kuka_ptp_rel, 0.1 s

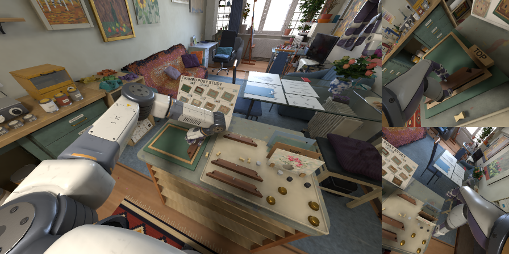R joints 126 30 -81 73 -93 98 -137, 591 -161 543, 0 0 -100, 100 0 0, 96, tips 15 -12 123, 21 106 124, 4 106 125, -13 107 122, -28 104 102. L joints 93 25 -116 85 77 -98 152, 569 215 54, 0 0 -100, 1 -100 0, 29, tips 15 -24 124, 24 -68 125, 7 -68 125, -10 -42 56, -22 -41 51. Torso joints 713. Base. Head 25 41. Camera 126 35 592, 68 32 -66, 42 -91 0

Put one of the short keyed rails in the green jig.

L: PTP_REL {A1 -0.22, A2 0.13, A3 -0.10, A4 0.03, A5 -0.21, A6 0.21, A7 0.06}
L: GRIP(14.6)
